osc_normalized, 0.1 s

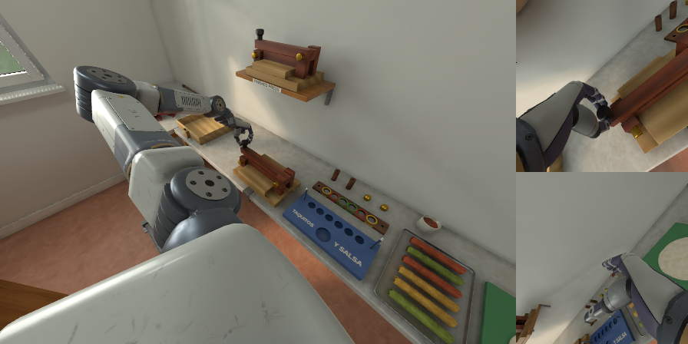R 521 -163 368, 26 96 -9, 92 -27 -27, 96, tips 15 -12 123, 21 106 124, 4 106 125, -13 107 122, -28 104 102. L 328 688 150, 2 -3 -100, -99 -16 -2, 25, tips 15 -28 124, 24 -68 125, 6 -68 125, -10 -43 56, -22 -42 51. Base. Head 63 46. Camera 86 71 633, 31 62 -72, 89 -45 0

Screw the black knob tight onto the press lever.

[0.000, 0.000, 0.000, 0.000, 0.000, 0.000, -1.00, 0.000, 0.000, 0.000, 0.000, 0.000, 0.000, 0.000, 0.000, 0.000, 0.000, 0.000, 0.000, 0.000, 0.000, 0.000, 0.000, 0.000, 0.000, -0.003, -0.007, -0.262, 0.79, 0.000, 0.000, 0.000, 0.000, 0.000, 0.000, 0.000, 0.000, 0.000, 0.000, 0.000, 0.000, 0.000, 0.000, 0.000, 0.000, 0.000, 0.000, 0.000, 0.000]
